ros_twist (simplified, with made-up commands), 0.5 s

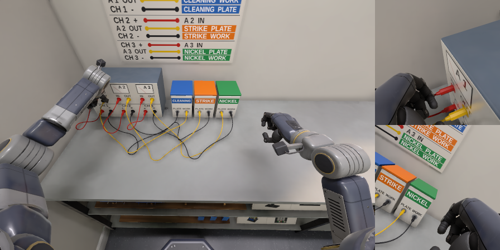R 476 -274 179, 47 15 -87, 88 0 48, 10, tips 18 29 106, 17 65 108, 6 43 74, -10 40 66, -22 40 59. L 695 420 138, 43 -3 -90, -2 -100 2, 10, tips 18 -29 107, 18 -65 108, 6 -44 74, -10 -41 66, -22 -39 59. Base. Head 0 46. Camera 115 0 581, 70 0 -72, 0 -100 0

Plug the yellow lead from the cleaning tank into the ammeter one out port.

right_twist: {linear: {x: 0.000, y: 0.000, z: 0.000}, angular: {x: 0.00, y: 0.00, z: 0.00}}
right_gripper: {position: 0.010}
right_thumb: {thumb_x: 0.000, thumb_y: 0.000, thumb_z: 0.000}
right_index: {index_x: 0.000, index_y: 0.000, index_z: 0.000}
right_middle: {middle_x: 0.000, middle_y: 0.000, middle_z: 0.000}
right_ring: {ring_x: 0.000, ring_y: 0.000, ring_z: 0.000}
right_little: {little_x: 0.000, little_y: 0.000, little_z: 0.000}
left_twist: {linear: {x: -0.182, y: -0.039, z: 0.060}, angular: {x: 0.36, y: 0.07, z: -0.95}}
left_gripper: {position: 0.010}
left_thumb: {thumb_x: 0.000, thumb_y: 0.000, thumb_z: 0.000}
left_index: {index_x: 0.000, index_y: 0.000, index_z: 0.000}
left_middle: {middle_x: 0.000, middle_y: 0.000, middle_z: 0.000}
left_ring: {ring_x: 0.000, ring_y: 0.000, ring_z: 0.000}
left_little: {little_x: 0.000, little_y: 0.000, little_z: 0.002}
cmd_vel: {linear: {x: 0.000, y: 0.000}, angular: {z: 0.000}}
head: {pan: 0.00, tilt: 0.00}
